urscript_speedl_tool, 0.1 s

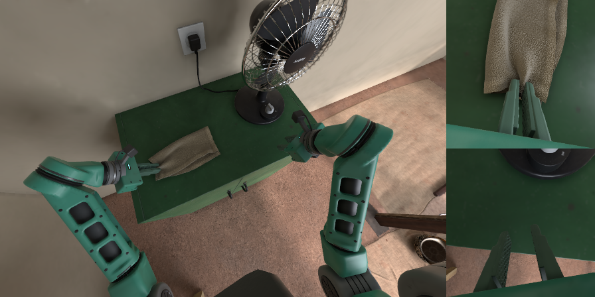R 212 485 207, -19 91 36, 71 -12 69, 32. L -227 519 127, 51 81 28, 48 0 -88, 8. Base. Camera 1425, 0 93 36, 100 0 0

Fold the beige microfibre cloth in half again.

speedl(in_tool([0.000, 0.000, 0.000, 0.00, 0.00, 0.00]), a=5) # right
rq_move(177) # right
speedl(in_tool([0.002, -0.001, 0.013, 0.00, 0.00, 0.00]), a=5) # left
rq_move(241) # left
set_base([0.000, 0.000, 0.00])
